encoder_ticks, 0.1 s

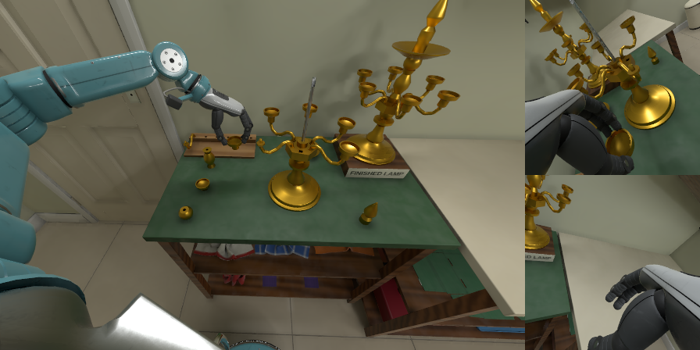R joints 126 76 -83 127 80 -95 75, 455 -332 294, 5 12 -99, 91 -41 0, 52, tips 15 13 124, 24 80 125, 6 80 125. L joints 107 67 -93 94 114 -58 -27, 540 295 170, -4 -9 -100, -64 77 -4, 36, tips 15 -21 124, 24 -72 125, 7 -72 125. Torso joints 234. Base. Camera 171 34 488, 63 30 -72, 43 -90 0
3482,2910,1103,3495,2955,967,2903,52,15,13,124,24,80,125,6,80,125,3271,2806,985,3122,3345,1386,1742,36,15,-21,124,24,-72,125,7,-72,125,234,0,0,2048

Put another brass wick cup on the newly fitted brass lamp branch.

3483,2910,1103,3495,2955,967,2902,52,15,13,124,24,81,125,6,80,125,3337,2779,996,3146,3354,1349,1818,21,17,-36,121,23,-65,123,6,-64,123,233,0,0,2048
